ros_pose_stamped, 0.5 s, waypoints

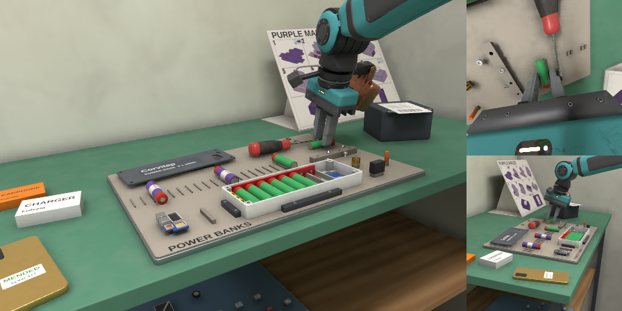R 582 -119 886, 23 -2 -97, 96 -12 23, 22. Camera 25 431 1106, 82 -47 -32, -51 -86 -5
pose: {position: {x: 0.5818, y: -0.1194, z: 0.8860}, orientation: {x: 0.744, y: 0.658, z: 0.079, w: 0.087}}
gripper: {position: 0.0221}

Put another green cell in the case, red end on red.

pose: {position: {x: 0.5826, y: -0.1197, z: 0.8788}, orientation: {x: 0.744, y: 0.657, z: 0.080, w: 0.087}}
